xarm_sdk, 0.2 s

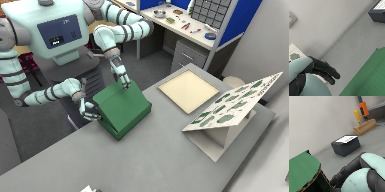R 505 -96 915, 77 52 -37, 56 -83 0, 1, tips 15 31 104, 16 45 106, 3 44 106. L 500 40 1022, 7 -1 -100, -100 6 -7, 54, tips 12 -6 104, 18 -73 105, 3 -73 105. Base. Camera 900 -232 1484, -45 48 -75, 71 71 3
right.set_servo_cartesian([505.1, -96.2, 915.3, 179.6, -68.2, 34.7])
right.set_gripper_position(8)
right.move_thumb(14.5, 30.9, 104.4)
right.move_index(16.1, 44.7, 106.0)
right.move_middle(2.6, 43.7, 105.5)
left.set_servo_cartesian([500.3, 39.8, 1021.8, -176.2, -0.4, -93.3])
left.set_gripper_position(573)
left.move_thumb(12.5, -6.1, 104.4)
left.move_index(17.9, -73.0, 105.2)
left.move_middle(3.1, -72.9, 104.9)
base.move(0.0, 0.0, 0.0)

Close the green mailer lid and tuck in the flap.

right.set_servo_cartesian([505.2, -96.0, 913.9, 180.2, -68.1, 34.8])
right.set_gripper_position(5)
right.move_thumb(15.5, 44.9, 99.4)
right.move_index(16.3, 32.3, 101.1)
right.move_middle(3.0, 40.9, 104.5)
left.set_servo_cartesian([499.3, 10.0, 1004.2, -180.9, -0.1, -89.8])
left.set_gripper_position(576)
left.move_thumb(12.5, -5.9, 104.4)
left.move_index(17.5, -73.2, 105.7)
base.move(0.0, -0.1, 0.0)
